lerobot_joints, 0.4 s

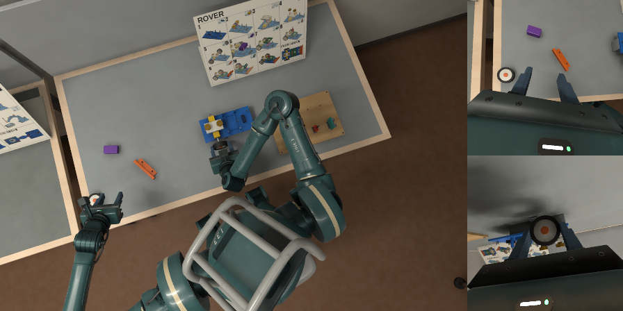R joints 95 12 -127 129 -144 95 -40, 392 -81 856, 72 -15 -67, 20 98 0, 57. L joints 54 100 -57 133 -97 46 14, 402 332 973, 56 -25 -79, -41 -91 0, 50. Torso joints 364. Base. Camera 167 -7 2008, 15 -9 -99, -49 -87 0
{"right_j1.pos": 94.6, "right_j2.pos": 12.4, "right_j3.pos": -126.5, "right_j4.pos": 128.9, "right_j5.pos": -143.8, "right_j6.pos": 95.4, "right_j7.pos": -40.1, "right_grip.pos": 52, "left_j1.pos": 53.6, "left_j2.pos": 99.7, "left_j3.pos": -57.3, "left_j4.pos": 132.8, "left_j5.pos": -97.1, "left_j6.pos": 46.4, "left_j7.pos": 14.3, "left_grip.pos": 46, "t1.pos": 364.4, "forward.pos": 0.0, "left.pos": 0.0, "turn_left.pos": 0.0}

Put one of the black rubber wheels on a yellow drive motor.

{"right_j1.pos": 95.6, "right_j2.pos": 13.5, "right_j3.pos": -126.5, "right_j4.pos": 127.4, "right_j5.pos": -143.7, "right_j6.pos": 93.0, "right_j7.pos": -42.0, "right_grip.pos": 43, "left_j1.pos": 53.6, "left_j2.pos": 99.6, "left_j3.pos": -57.3, "left_j4.pos": 132.7, "left_j5.pos": -97.1, "left_j6.pos": 46.4, "left_j7.pos": 14.3, "left_grip.pos": 46, "t1.pos": 364.4, "forward.pos": -0.3, "left.pos": -0.1, "turn_left.pos": 0.0}
